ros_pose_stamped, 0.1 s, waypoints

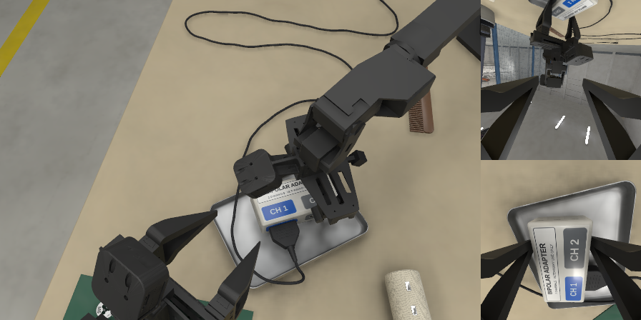R 355 -6 30, 1 -3 -100, -57 82 -3, 66. L 427 146 192, -36 -91 -18, 93 -36 -5, 56. Camera 364 293 611, 16 -48 -86, -95 -30 -2
right_pose: {position: {x: 0.3553, y: -0.0055, z: 0.0301}, orientation: {x: 0.299, y: -0.954, z: 0.018, w: 0.000}}
right_gripper: {position: 0.0660}
left_pose: {position: {x: 0.4273, y: 0.1462, z: 0.1920}, orientation: {x: 0.624, y: 0.449, z: -0.539, w: 0.344}}
left_gripper: {position: 0.0559}

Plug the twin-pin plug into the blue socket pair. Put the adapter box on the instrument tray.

right_pose: {position: {x: 0.3543, y: -0.0094, z: 0.0908}, orientation: {x: 0.300, y: -0.954, z: 0.013, w: -0.002}}
right_gripper: {position: 0.0657}
left_pose: {position: {x: 0.4277, y: 0.1457, z: 0.1916}, orientation: {x: 0.621, y: 0.454, z: -0.538, w: 0.344}}
left_gripper: {position: 0.0558}
